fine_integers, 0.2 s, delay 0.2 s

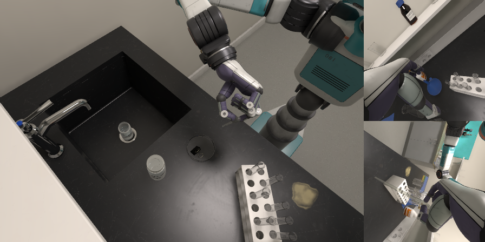R 496 -93 443, 72 47 -51, -58 82 -6, 0, tips 18 36 104, 19 59 104, 7 33 73, -8 29 66, -17 31 59. L 559 180 502, 0 0 -100, -100 0 0, 93, tips 15 10 122, 21 -103 119, 4 -105 123, -13 -106 119, -28 -102 98. Camera 760 -22 898, -35 -32 -88, -70 71 2
49579,-9337,44347,-6778,20135,3036,0,1786,3630,10392,1924,5862,10355,651,3275,7268,-756,2932,6581,-1704,3054,5865,55950,18026,50183,-22223,22204,15,9310,1502,971,12203,2123,-10340,11905,400,-10493,12290,-1253,-10561,11937,-2834,-10151,9842

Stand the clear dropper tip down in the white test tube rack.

48033,-1969,48673,-4773,18617,3566,0,1752,3934,10255,1984,5501,10232,648,3270,7292,-784,2960,6454,-1679,3068,6007,55925,18022,50206,-22217,22202,-2,9310,1502,972,12203,2123,-10340,11905,400,-10492,12290,-1253,-10561,11937,-2835,-10151,9842
